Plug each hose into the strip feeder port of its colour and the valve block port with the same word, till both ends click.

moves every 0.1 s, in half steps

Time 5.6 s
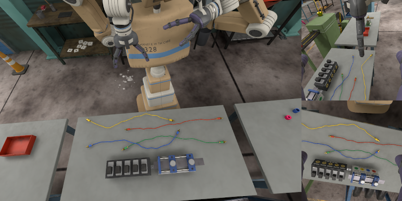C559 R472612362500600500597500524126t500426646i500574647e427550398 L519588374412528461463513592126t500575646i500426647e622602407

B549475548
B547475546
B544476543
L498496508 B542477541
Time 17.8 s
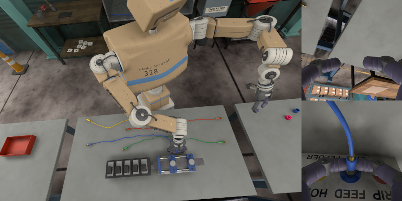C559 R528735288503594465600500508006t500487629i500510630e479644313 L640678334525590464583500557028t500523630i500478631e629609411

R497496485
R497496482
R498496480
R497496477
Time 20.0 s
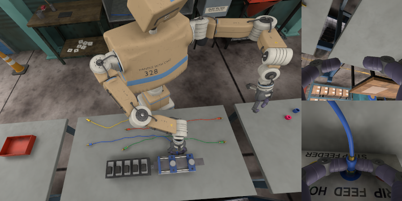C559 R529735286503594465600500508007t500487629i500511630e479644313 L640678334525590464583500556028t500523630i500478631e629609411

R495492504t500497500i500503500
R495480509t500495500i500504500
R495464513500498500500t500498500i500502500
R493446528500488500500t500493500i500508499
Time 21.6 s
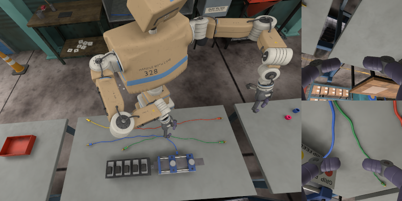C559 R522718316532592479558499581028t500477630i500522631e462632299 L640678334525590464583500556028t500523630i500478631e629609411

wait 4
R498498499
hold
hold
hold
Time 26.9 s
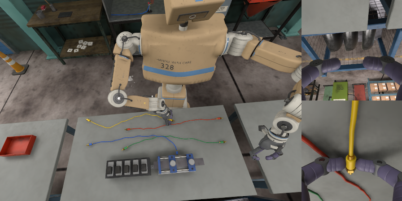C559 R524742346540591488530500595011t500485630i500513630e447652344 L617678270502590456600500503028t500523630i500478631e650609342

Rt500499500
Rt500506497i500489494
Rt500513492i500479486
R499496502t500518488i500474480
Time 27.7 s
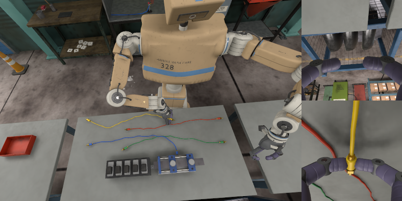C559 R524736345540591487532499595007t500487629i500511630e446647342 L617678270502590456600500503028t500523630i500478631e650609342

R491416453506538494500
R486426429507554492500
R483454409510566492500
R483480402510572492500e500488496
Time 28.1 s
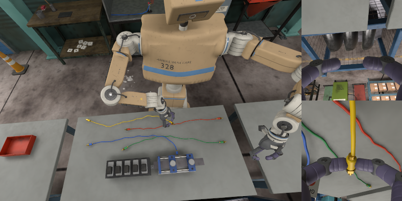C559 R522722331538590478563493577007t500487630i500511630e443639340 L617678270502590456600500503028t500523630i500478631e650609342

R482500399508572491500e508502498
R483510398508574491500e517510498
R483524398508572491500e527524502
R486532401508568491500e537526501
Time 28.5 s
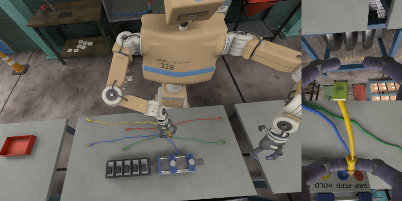C559 R518724309529590466592484536007t500487630i500511630e447641340 L617678270502590456600500503028t500523630i500478631e650609342

R489542415505554491500
R495544432503536495500
R497538457499520497500
R500526477498510499500
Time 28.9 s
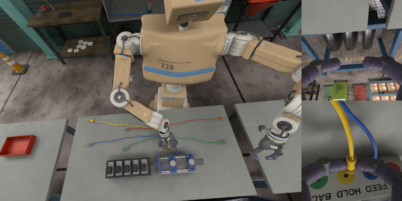C559 R517733295522590462597479508007t500487630i500511630e454646340 L617678270502590456600500503028t500523630i500478631e650609342

R500514493
hold
R499498502
hold
hold
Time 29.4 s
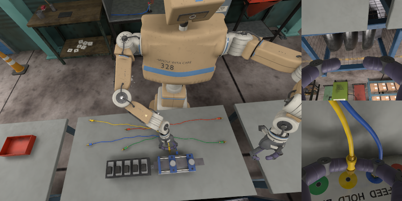C559 R517735293522590461598479507007t500487630i500511630e455647341 L617678270502590456600500503028t500523630i500478631e650609342

R495496497
R492494490500498500500
R494494487
R496496486
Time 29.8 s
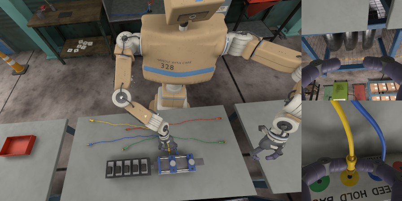C559 R516734291522590461598479507007t500487630i500511630e456647340 L617678270502590456600500503028t500523630i500478631e650609342

R500496488
R499496490
R501496491
R501498491
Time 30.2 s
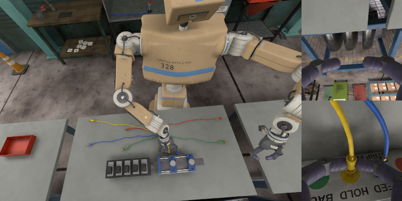C559 R516734288522590462598479507007t500487630i500511630e457647340 L617678270502590456600500503028t500523630i500478631e650609342

R501496491
R499496490500500500500
R498494487
R501496487
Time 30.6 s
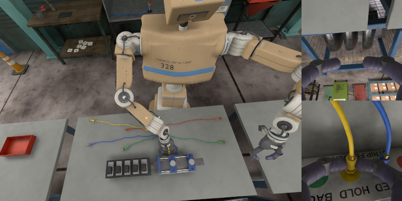C559 R517734287522590462598479508007t500487629i500511630e459646340 L617678270502590456600500503028t500523630i500478631e650609342

R500494484
R498494483
R500494479
R500494484
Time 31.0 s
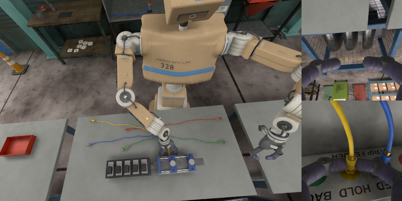C559 R517735285522590463598479508007t500487629i500511630e461646340 L617678270502590456600500503028t500523630i500478631e650609341

R500494484
hold
hold
hold
R500494493
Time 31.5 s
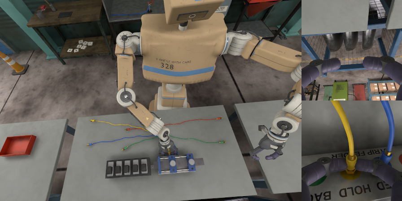C559 R517735285522590463598479508007t500487629i500511630e461646340 L617678270502590456600500503028t500523630i500478631e649610341

R499494502
R498494503
R499494506
hold
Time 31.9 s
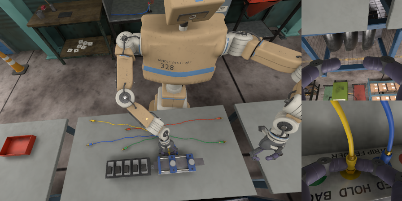C559 R517735285522590462598479507007t500487630i500511630e460647340 L617678270502590456600500503028t500523630i500478631e650609341

hold
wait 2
R498496503t500509494i500485491
R499496502t500500499i500499500
R498494503t500498500i500502500
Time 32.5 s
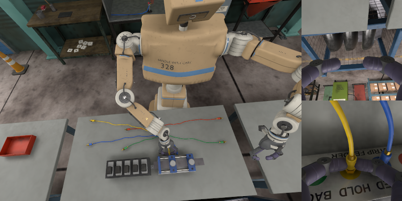C559 R517734285522590462598479507008t500486630i500511631e460646340 L617678270502590456600500503028t500523630i500478631e650609342

R497490505t500496500i500504500
R495480509t500494500i500508500
R486466515500504500500t500499500i500503500
R468452530502516501500t500495500i500508500e462472494
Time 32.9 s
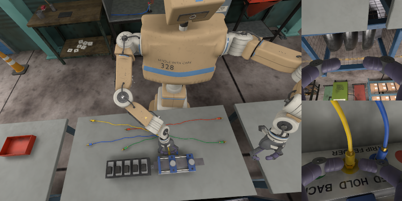C559 R516731287522590462598479507019t500481630i500517631e457645339 L617678270502590456600500503028t500523630i500478631e650609342

R449446547502528504500i500505500e455474497
R424452562505544507500e452484502
R408466571507556508500i500502500e464498507 L498496503
R397480574506566510500e477488500
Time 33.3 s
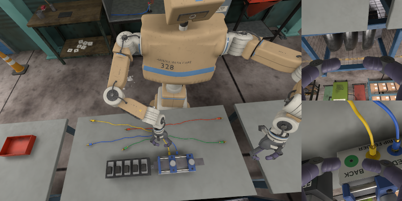C559 R502722298507591460596483479027t500477630i500521631e446641340 L617678270502590456600500503028t500523630i500478631e650609342

R395490573506568510500e493466492
R392496574506572510500e505450484
R391502571507572511500e512446484
R389506572507572511500e510450487
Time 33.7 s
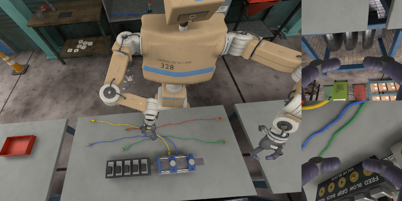C559 R480721312484592465576489436028t500477630i500522631e445633338 L617678270502590456600500503028t500523630i500478631e650609342

R389508572507570511500e506448490
R390514570507570511500e504458493
R393522565507568511500e497474498
R407534552507560511500
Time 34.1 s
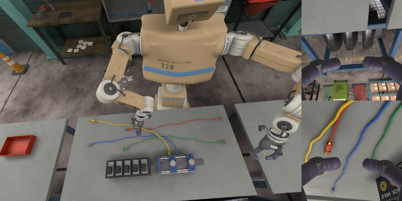C559 R458724326464592481538496408028t500477630i500522631e444625337 L617678270502590456600500503028t500523630i500478631e650609342

R427542538505548507500
R455540522504530505500
R478530510502514501500
R494516503502504501500
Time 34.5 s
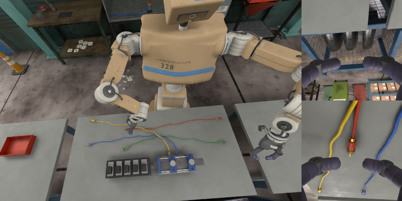C559 R447732331458590493515500401028t500477630i500522631e441630338 L617678270502590456600500503028t500523630i500478631e650609342

hold
hold
R499498502
R497500501t500501500i500499500
R495506501497504501500t500504499i500495498
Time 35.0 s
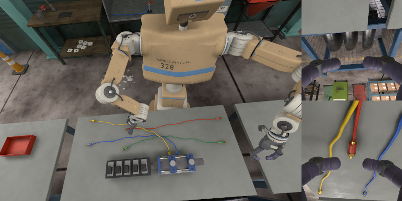C559 R447733331457590494515501401028t500477630i500522631e442631338 L617678270502590456600500503028t500523630i500478631e650609342

R490514501497508501500t500503500i500497500
R488526500498510499500t500504499i500494498
R490534501500508500500t500500501i500500501
R495530501t500502499i500495498
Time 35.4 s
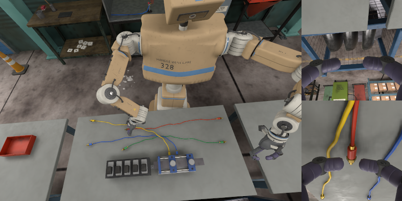C559 R445739330457590496509500400019t500481629i500517630e442635339 L617678270502590456600500503028t500523630i500478631e650609342

R499520502t500503501i500496501
R499512502498500499500t500504501
R499508502t500504501i500496501
Rt500504500i500495500
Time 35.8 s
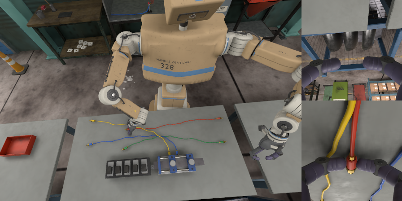C559 R445742330457590496509500400012t500485630i500513630e443638340 L617678270502590456600500503028t500523630i500478631e650609342

Rt500501500i500500501
R499500502t500506496i500490494
Rt500513492i500479486
Rt500518488i500473479
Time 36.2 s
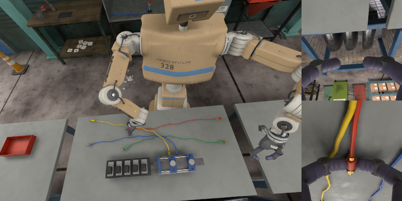C559 R445742330457590496509499400008t500487629i500511630e443638340 L617678270502590456600500503028t500523630i500478631e650609342

R499496502t500514491i500478485
R499482502t500511493i500481488
R500464500500496500500t500509495i500485492
R501438491498484499500t500508496i500486493
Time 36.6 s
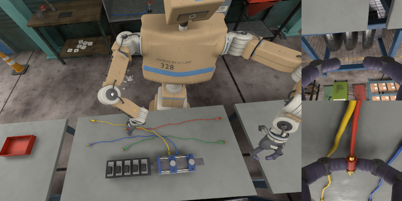C559 R445739330457590495510499400007t500487629i500511630e442636339 L617678270502590456600500503028t500523630i500478631e650609342

R501420482498470496500
R505420468496454495500t500510494i500484490
R506436457495440493500t500512493i500481488
R509456449493430492500t500514491i500479485
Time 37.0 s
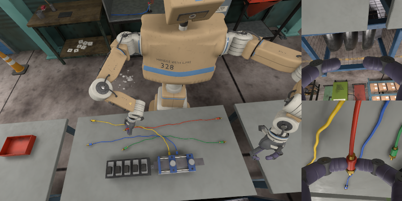C559 R446725323464591481539496408007t500487630i500511631e435624340 L617678270502590456600500503028t500523630i500478631e650609342

R508476447493428492500t500515490i500476483e425492537
R508492447493430492500t500517488i500474480e413514549
R503498446493430492500i500473479e422512554
R506504446493430492500e429512554
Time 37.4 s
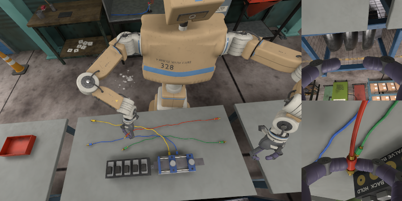C559 R449722312483592464578490438007t500487630i500511630e420623348 L617678270502590456600500503028t500523630i500478631e650609342

R508508442492428490500e439516553
R508518440493428489500
R504526438492430490500
R504534438492440490500
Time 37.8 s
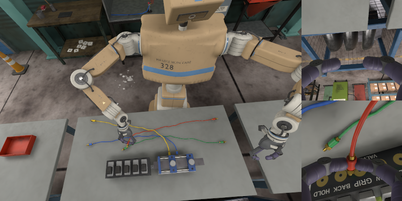C559 R451726299509590458597483483007t500487630i500511630e411626355 L617678270502590456600500503028t500523630i500478631e650609342

R506542443492452493500e519546491
R504540458496470495500e522544490
R503532474498484496500
R502516489
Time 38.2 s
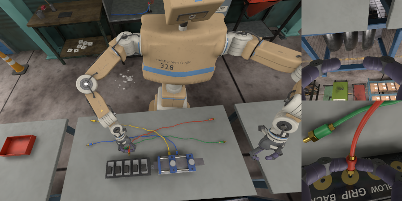C559 R452734290522588459598479507007t500487630i500511630e414633354 L617678270502590456600500503028t500523630i500478631e650609342

R501504498i500474481
R499500502500500500500t500513491i500479485
R499498502t500509494i500484490
Rt500508495i500486492
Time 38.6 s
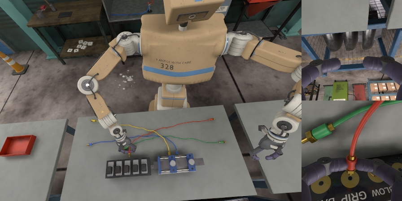C559 R452735289522588459597479507007t500487630i500511631e415634353 L617678270502590456600500503028t500523630i500478631e650609342

R500498496500498500500
R501500491500496500500
R501498487
R501498487
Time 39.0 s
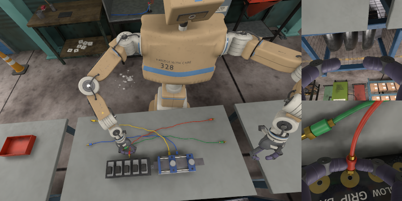C559 R453735287523588459597479509007t500487630i500511631e417635352 L617678270502590456600500503028t500523630i500478631e650609342

R500496488
R501498491
R501496491504500500500
R499496490507500500500
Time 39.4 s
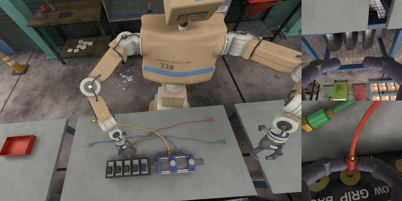C559 R453735284523589460597479509007t500487630i500511631e419635351 L617678270502590456600500503028t500523630i500478631e650609342

R499492490506500501500
R500494488506500501500t500509495i500485491
R501494487t500511494i500482489
R501496487t500512492i500480486
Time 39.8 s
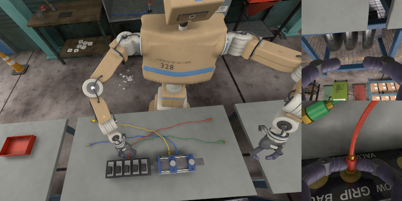C559 R453735283523591465597479508007t500487630i500511631e422635348 L617678270502590456600500503028t500523630i500478631e650609342

R499496486t500514491i500478484
R500494484t500516490i500475482
R500492479t500517488i500473479
R500492477
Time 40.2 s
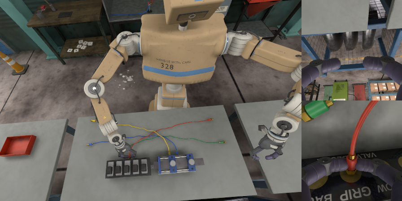C559 R453735281523591465597479508007t500488629i500511630e424635347 L617678271502590456600500503028t500523630i500478631e650609341

hold
R500494484i500473480
hold
hold
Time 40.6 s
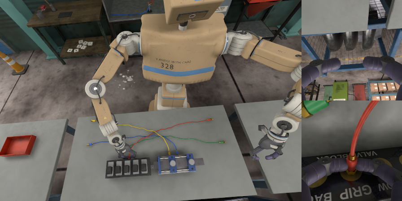C559 R453735281523591465597479508007t500488629i500511630e425636347 L617678271502590456600500503028t500523630i500478631e649609341

R500494493
R499494502
R500494504
R499494506
